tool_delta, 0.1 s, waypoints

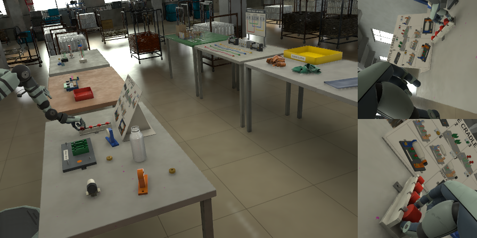R -675 758 1734, 29 95 12, 89 -31 34, 12, tips 12 22 104, 13 57 105, 5 37 55, -8 34 50. L -954 621 1980, 39 88 27, -89 28 37, 30, tips 13 -10 105, 13 -68 105, 5 -36 62, -8 -34 55. Base. Camera 794, -4 40 92, 100 10 0

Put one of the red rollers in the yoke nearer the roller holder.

R487515473501499501488t501515496i502485496m500501498r500501498 L500499500500500500501t500500500i500500500m500499499r500500500 B500501500
